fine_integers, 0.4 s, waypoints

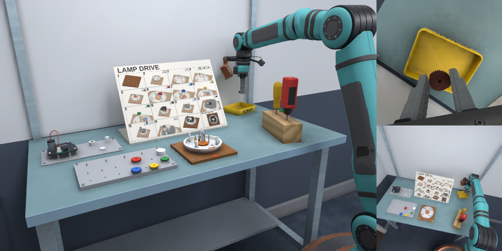R 554 -590 106, 0 0 -100, -11 99 0, 28. Base. Camera 369 840 410, 29 -90 -32, -95 -30 -3
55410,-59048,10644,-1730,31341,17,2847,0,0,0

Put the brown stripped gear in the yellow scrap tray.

55945,-58722,7633,-1730,31341,7,44,-1,3,0
